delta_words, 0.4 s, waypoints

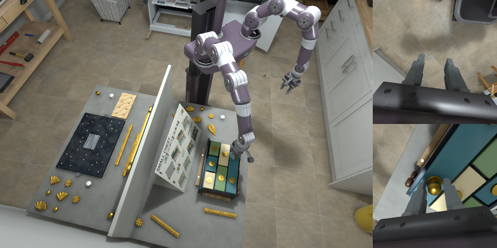R 316 1123 432, 1 100 -1, -82 0 -57, 36. L 701 1104 896, 0 100 0, -53 0 85, 41. Base. Camera 1255, 2 87 49, 100 -3 0

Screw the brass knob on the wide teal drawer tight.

R right 0 ccw 47 L up 1 tipaway 0 B499500500
